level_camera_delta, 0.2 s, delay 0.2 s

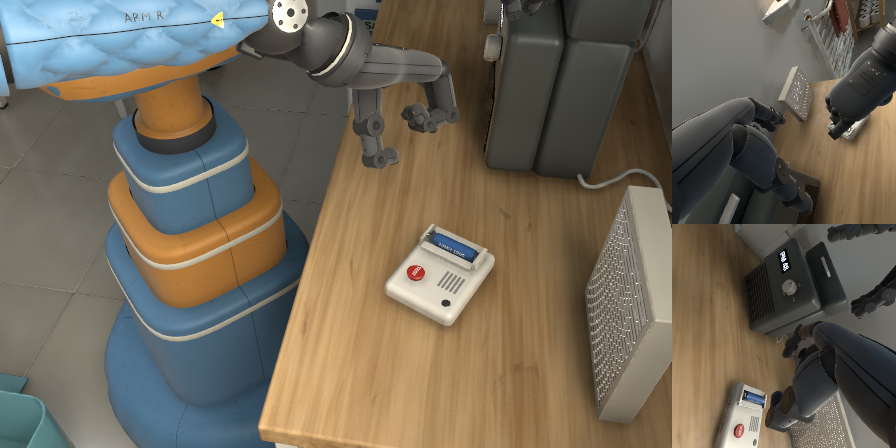R 73 419 515, 30 93 -22, 78 -11 61, 31, tips 18 14 109, 27 78 110, 6 44 74, -13 40 67. L 140 295 628, 0 100 0, -56 0 83, 96, tips 17 13 122, 29 -106 123, 6 -107 125, -18 -107 121. Camera 562, -2 72 70, 100 3 0

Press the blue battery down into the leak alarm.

R499500502500500500501t500500499i500500500m500500500r500500500 L500500500500500500500
